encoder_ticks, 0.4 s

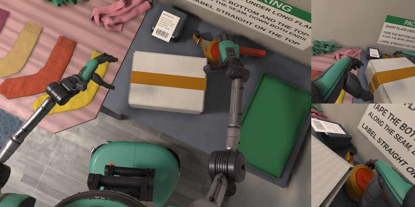R joints 39 27 -24 44 53 -35 -18, 635 -354 44, 11 7 -99, 99 7 12, 96, tips 15 -23 117, 21 116 118, 4 117 119, -12 118 116, -28 112 97. L joints 20 38 -38 103 47 -38 52, 493 53 163, 1 -71 -70, -100 -2 0, 90, tips 14 6 124, 21 -99 125, 4 -99 125, -13 -100 122, -28 -98 106. Torso joints 387. Base. Camera 269 -131 1199, 12 2 -99, 8 -100 -1
2490,2361,1777,2545,2649,1646,1844,96,15,-23,117,21,116,118,4,117,119,-12,118,116,-28,112,97,2270,2480,1617,3222,2585,1612,2642,90,14,6,124,21,-99,125,4,-99,125,-13,-100,122,-28,-98,106,387,0,0,2048

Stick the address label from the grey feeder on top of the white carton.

2473,2421,1759,2682,2615,1575,1957,96,15,-23,117,21,116,118,4,117,118,-12,118,116,-29,115,95,2271,2480,1617,3223,2585,1611,2642,89,15,5,124,21,-99,125,4,-99,125,-13,-100,122,-28,-99,105,386,0,0,2048
